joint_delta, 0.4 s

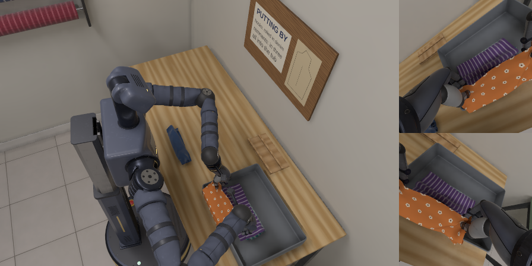R joints 68 84 -80 121 79 -64 32, 398 -341 136, -37 6 -92, 92 15 -36, 0, tips 18 48 121, 23 59 127, 4 49 123, -13 48 122, -27 51 109. L joints 79 -3 -93 101 62 -91 117, 367 -152 137, -34 -18 -92, -92 -15 36, 0, tips 16 -45 121, 19 -59 125, 4 -53 123, -13 -52 122, -27 -54 110. Torso joints 702. Base. Camera 112 -787 1414, 16 59 -79, 97 -24 1

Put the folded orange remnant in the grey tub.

R527420472410516465485500t501524486i496477490m500496498r500500500l500500500 L483521510432520543417500t503476486i501520492m501505498r500500500l500500500 T499 B500500500
